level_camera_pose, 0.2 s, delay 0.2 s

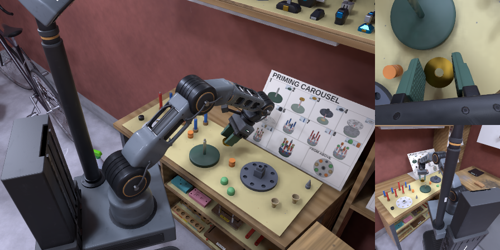R 144 850 940, -62 77 -13, -21 -1 98, 40. Base. Camera 922, -1 64 77, 100 2 0
R536712485438577487479499598040 B500500500

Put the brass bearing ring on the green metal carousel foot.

R527702482443577470452499588029
